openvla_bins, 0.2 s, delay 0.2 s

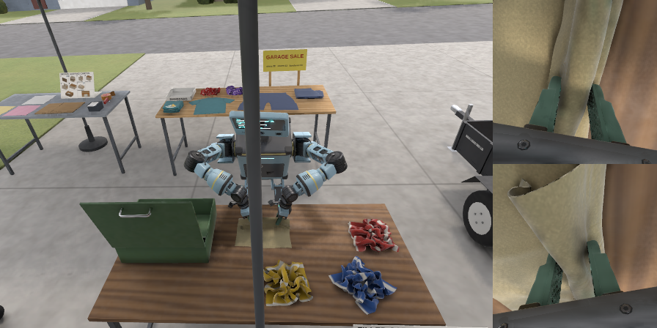R 34 322 1711, 36 78 51, 3 -56 83, 27. L 178 324 1706, -25 79 55, 5 -56 83, 29. Base. Camera 1265, -5 -83 -56

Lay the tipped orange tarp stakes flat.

128 128 129 128 128 128 44 128 128 129 128 128 128 51 128 128 128
